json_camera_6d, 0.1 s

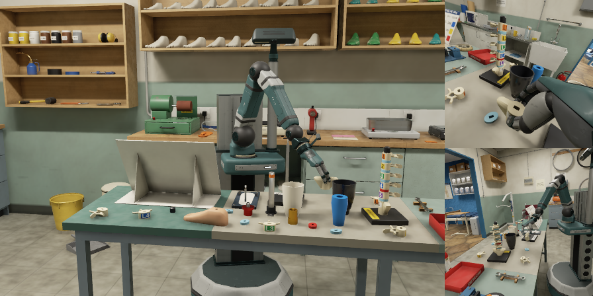R 430 127 1746, 48 86 17, 3 18 -98, 27, tips 15 26 124, 21 67 125, 4 67 125. Base. Camera 546, 0 -98 -18
{"arm": {"position": [0.430, 0.127, 1.746], "rotation": [0.874, -0.482, -0.061, 0.031, 0.181, -0.983], "gripper": 0.027, "thumb": [0.015, 0.026, 0.124], "index": [0.021, 0.067, 0.125], "middle": [0.004, 0.067, 0.125]}, "base": [0.000, 0.000, 0.000]}

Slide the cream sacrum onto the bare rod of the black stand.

{"arm": {"position": [0.436, 0.094, 1.745], "rotation": [0.892, -0.451, -0.006, 0.084, 0.179, -0.980], "gripper": 0.012, "thumb": [0.016, 0.043, 0.119], "index": [0.020, 0.056, 0.122], "middle": [0.004, 0.061, 0.123]}, "base": [0.000, 0.000, 0.000]}
